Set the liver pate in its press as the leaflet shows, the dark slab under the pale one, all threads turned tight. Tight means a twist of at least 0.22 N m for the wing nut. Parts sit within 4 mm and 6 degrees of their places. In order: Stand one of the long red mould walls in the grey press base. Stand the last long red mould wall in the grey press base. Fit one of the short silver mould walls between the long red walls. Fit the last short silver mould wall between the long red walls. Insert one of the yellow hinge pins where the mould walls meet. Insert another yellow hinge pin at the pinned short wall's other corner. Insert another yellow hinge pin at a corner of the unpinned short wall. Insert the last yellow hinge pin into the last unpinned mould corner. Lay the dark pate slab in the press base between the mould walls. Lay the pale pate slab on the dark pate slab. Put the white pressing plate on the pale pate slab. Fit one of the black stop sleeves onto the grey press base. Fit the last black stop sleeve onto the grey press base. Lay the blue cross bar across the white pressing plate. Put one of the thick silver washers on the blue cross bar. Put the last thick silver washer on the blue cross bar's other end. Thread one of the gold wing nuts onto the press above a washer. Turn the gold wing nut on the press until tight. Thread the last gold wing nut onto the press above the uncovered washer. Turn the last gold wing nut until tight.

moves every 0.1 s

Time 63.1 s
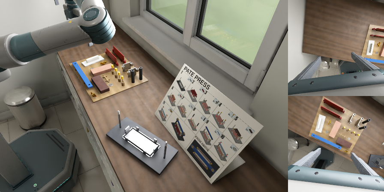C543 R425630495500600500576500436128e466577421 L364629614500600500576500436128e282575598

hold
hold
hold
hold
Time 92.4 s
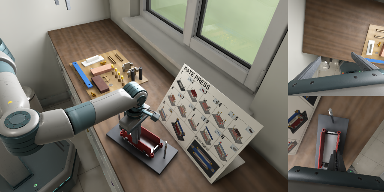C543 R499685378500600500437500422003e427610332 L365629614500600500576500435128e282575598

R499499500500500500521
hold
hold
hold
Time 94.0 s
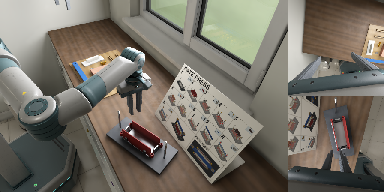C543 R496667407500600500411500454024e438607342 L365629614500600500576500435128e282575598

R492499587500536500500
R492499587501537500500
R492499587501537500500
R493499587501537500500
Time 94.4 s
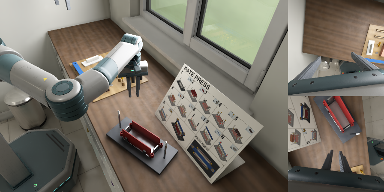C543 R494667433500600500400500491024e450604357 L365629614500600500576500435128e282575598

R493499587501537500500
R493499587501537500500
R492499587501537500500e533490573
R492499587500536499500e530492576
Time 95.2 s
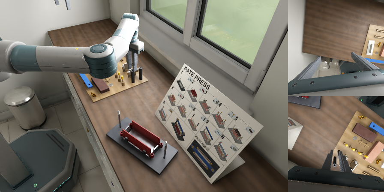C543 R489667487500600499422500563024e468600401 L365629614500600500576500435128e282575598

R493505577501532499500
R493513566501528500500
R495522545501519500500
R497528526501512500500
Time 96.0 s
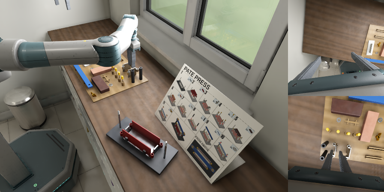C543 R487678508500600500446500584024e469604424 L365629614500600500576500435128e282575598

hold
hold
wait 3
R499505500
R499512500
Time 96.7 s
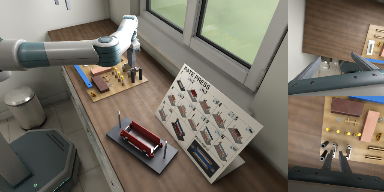C543 R487679508500600500446500584024e470604424 L365629614500600500576500435128e282575598

R499519500
R499521500
R499518500
R499513500
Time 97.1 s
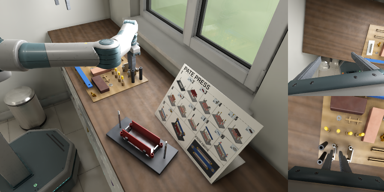C543 R487685508500600500446500584024e469607425 L365629614500600500576500435128e282575598

R499507500
hold
hold
hold
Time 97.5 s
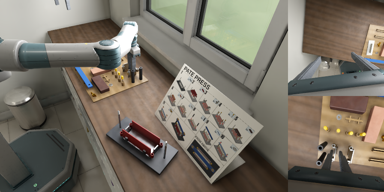C543 R487687508500600500446500584024e469608425 L365629614500600500576500435128e282575598

R499499499500500500476
hold
hold
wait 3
R499490500
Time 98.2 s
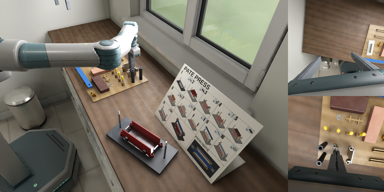C543 R487687508500600500446500584003e469608425 L365629614500600500576500435128e282575598

R499479499
R499458497e500480500 Le505501500
R500441493
R503430480500499499500
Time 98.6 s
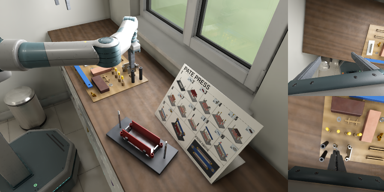C543 R487678508500600500446500584003e470603424 L365629614500600500576500435128e282575598

R506430465500498500500
R509442447499496500500
R512457432499495500500
R514474422499495500500
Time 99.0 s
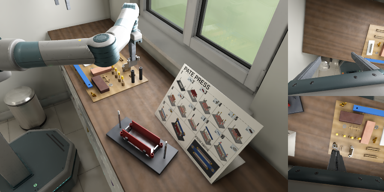C543 R490659495501600500443500582003e469596411 L365629614500600500576500435128e282575598

R516486416500495500500
R516494415500494501500
R516498414499494501500
R515499414499494500500
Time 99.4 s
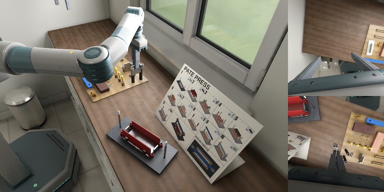C543 R496656469500600501438500579003e466598389 L365629614500600500576500435128e282575598

R515499414499494500500
R515499414500494500500
R515499414500494500500
R516499414500495500500
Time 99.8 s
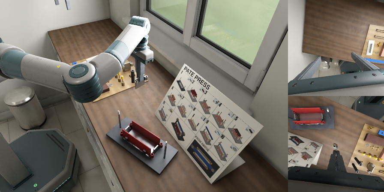C543 R502656443500600501433499575003e458601370 L365629614500600500576500435128e282575598

R516499413499495500500
R516498413499495500500
R515498414499494500500
R515499414499494499500
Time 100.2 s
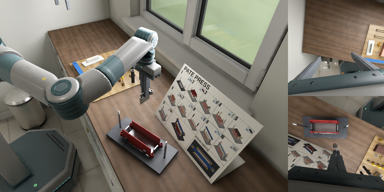C543 R508656420500600501430499571003e450604356 L365629614500600500576500435128e282575598

R515499414499494499500e476508470
R515499414499494499500e479509476 Le503502500
R515500416499494500500
R514505424500495500500
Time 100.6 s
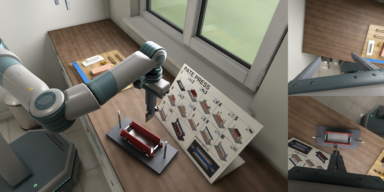C543 R514656390500600500425500566003e442606347 L365629614500600500576500435128e282576598

R511513435500496500500
R508522454
R504527472499498499500
R501526487
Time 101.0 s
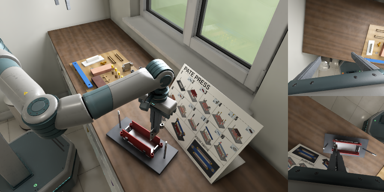C543 R518662373499600501422499563003e439607343 L365629614500600500576500435128e282576598

R500519495
R499511499
hold
hold
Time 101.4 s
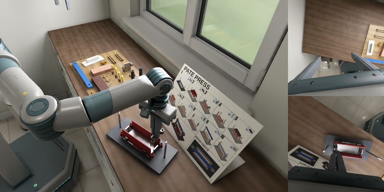C543 R518667372500600500422500563003e438608342 L365629614500600500576500435128e282576598

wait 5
R499499500
R499501500
R499503501
R499504501
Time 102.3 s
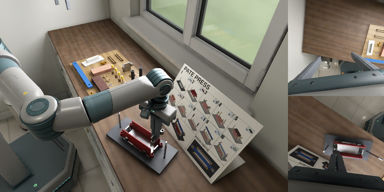C543 R518668372500600500422500563003e438608342 L365629614500600500576500435128e282576598

R499505501
R499506500
R499506500
R499506500
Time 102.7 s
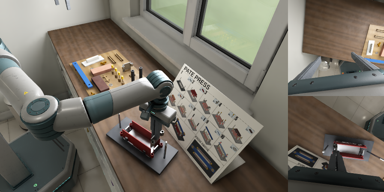C543 R518670372500600500422500563003e438608342 L365629614500600500576500435128e282576598

R499506500
R498506500
R498506500
R498506500
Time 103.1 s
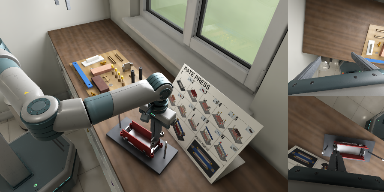C543 R518672372500600500422500563003e438608342 L365629614500600500576500435128e282576598

R499506500
R499506500
R499505500
R499505500
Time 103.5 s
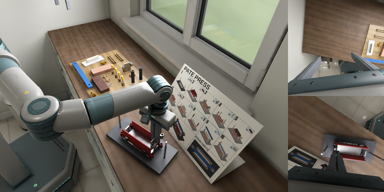C543 R518675372500600500422500563003e438608342 L365629614500600500576500435128e282576598

R499505500
R498506500
R498506500
R498506500
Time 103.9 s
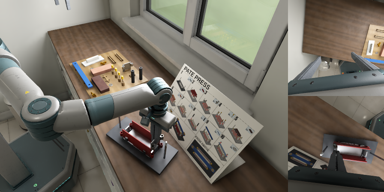C543 R518677372500600500422500563003e438608342 L365629614500600500576500435128e282576598

R499506499
R499506500
R499506500
R499506500
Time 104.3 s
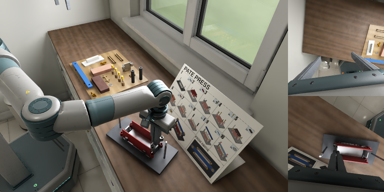C543 R518679372500600500422500563003e438608342 L365629614500600500576500435128e282576598

R499506500e502503503
R499506500e501505502
R499506500e502503502
R499506500
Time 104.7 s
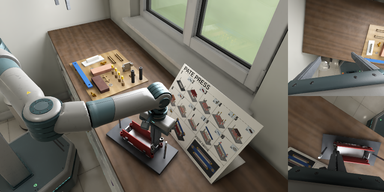C543 R518681372500600500422500563003e438609342 L365629614500600500576500435128e282576598

R499506500
R498506500
R499505500
R499505500
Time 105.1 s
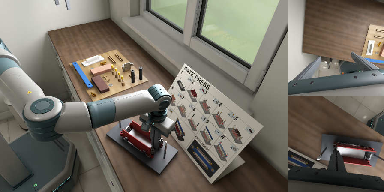C543 R518684372500600500422500563003e439609343 L365629614500600500576500435128e282576598

R499504500
hold
R499498500
hold
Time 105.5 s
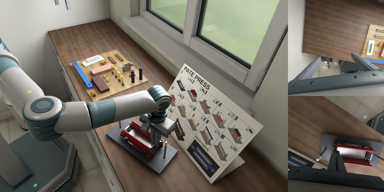C543 R519685372501600500422501563003e439608343 L365629614500600500576500435128e282576598

hold
hold
hold
hold
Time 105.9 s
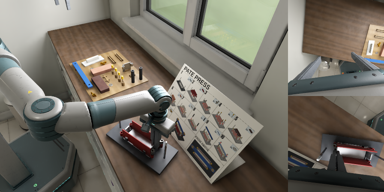C543 R519685372500600500422500563003e439608343 L365629614500600500576500435128e282576598

R498499500500500500519
hold
hold
hold
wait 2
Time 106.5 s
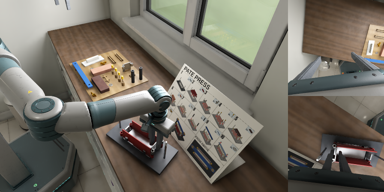C543 R518685372500600500422500563022e439608343 L365629614500600500576500435128e282576598

R499490500
R498479501
R498459503500499500500
R496445509500496500504
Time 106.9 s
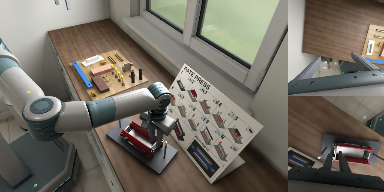C543 R518680373500600500422500563022e438608343 L365629614500600500576500435128e282576598

R492448528500485500500
R486461550500473500500
R482478568500463500500
R480490578500458500500
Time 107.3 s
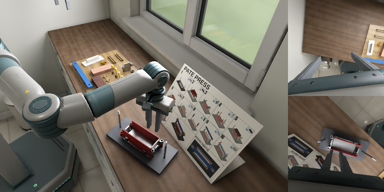C543 R515667385500600500410500544026e440607344 L365629614500600500576500435128e282576598

R478496581500456500500
R478498583500455500500
R477499584500455500500
R477499584500455501500
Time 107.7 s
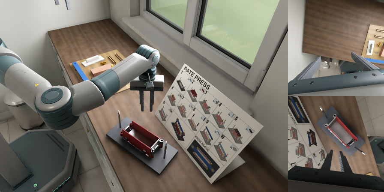C543 R509666409501600499400501498026e446605351 L365629614500600500576500435128e282575598

R477500584500455501500
R477499584501455501500e530491544 Le503501500
R477500584501455500500
R478499584501455500500
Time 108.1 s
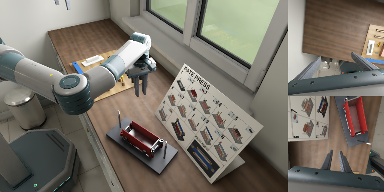C543 R502667435500600500412500452026e455603364 L365629614500600500576500435128e282575598

R478499583500455500500
R478499584500455500500
R477499584500455500500
R477499584501455501500
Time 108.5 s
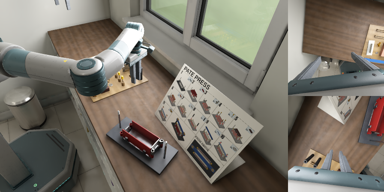C543 R495667461501600499445500417026e463600382 L365629614500600500576500435128e282575598

R477499583501455501500e520491571
R478499584501456500500e517492575
R478499584501455500500
R478499584500455500500
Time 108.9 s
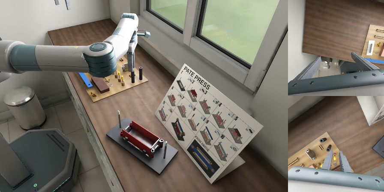C543 R488667487500600500489500401026e468598404 L365629614500600500576500435128e282575598

R478499583500455500500
R478501581501457500500
R480507573501461500500
R483514562501467500500
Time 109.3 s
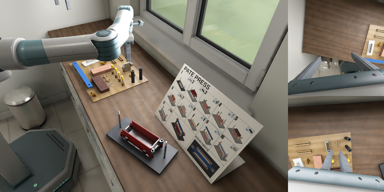C543 R481668512499600499535500406026e469598427 L365629614500600500576500435128e282575598

R488523542501477499500
R492528524501486499500
R496526510
R498520503
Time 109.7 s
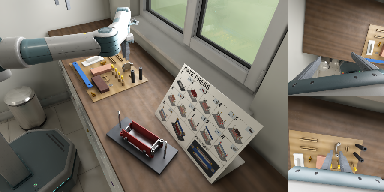C543 R478675523500600500554500416026e468602438 L365629614500600500576500435128e282575598

R499512501e499503504
Re500501505
R499501500
hold
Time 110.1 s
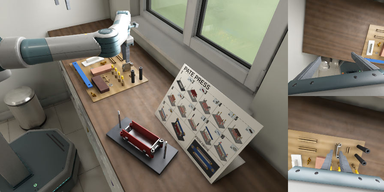C543 R478678523500600500554500416026e468602438 L365629614500600500576500435128e282575598

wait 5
R500499499
hold
hold
R499506499e499509503 Le505506499
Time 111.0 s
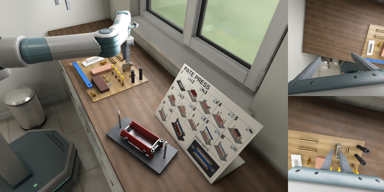C543 R478678523500600500554500416026e468603438 L365629614500600500576500435128e282574598

R499512499
R499519499
R499520499
R499518499
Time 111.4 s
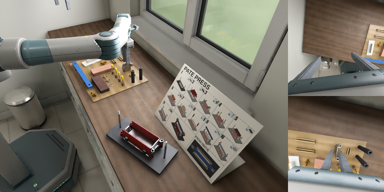C543 R478683523500600500554500416026e468606438 L365629614500600500576500435128e282576598

R499514499
hold
hold
hold
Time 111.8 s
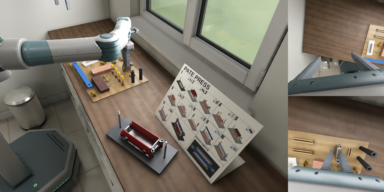C543 R478687523500600500554500416026e468608438 L365629614500600500576500435128e282576598

R499499499500500500474
hold
hold
R499499499
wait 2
R499490499
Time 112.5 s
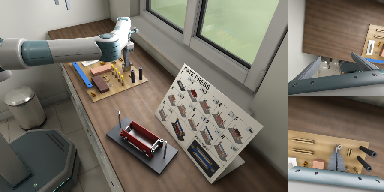C543 R478687523500600500554500416003e468608438 L365629614500600500576500435128e282576598

R499479499500501500500
R500459497500502500500
R500442493500505500500
R500431481500512500500
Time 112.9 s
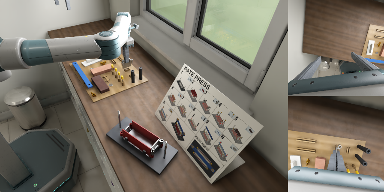C543 R478678522500600500552500415003e468604437 L365629614500600500576500435128e282576598

R501429467500520500500
R501441450500531500500e502472456
R502457435499540500500
R502474426499546500500
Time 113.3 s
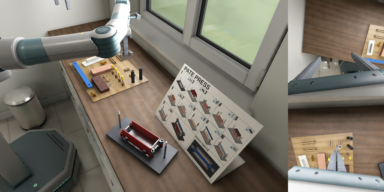C543 R479659510501600501528500404003e469595424 L365629614500600500576500435128e282576598

R503487421499549501500
R503495420500551501500
R503498420500551501500
R503499420500551500500
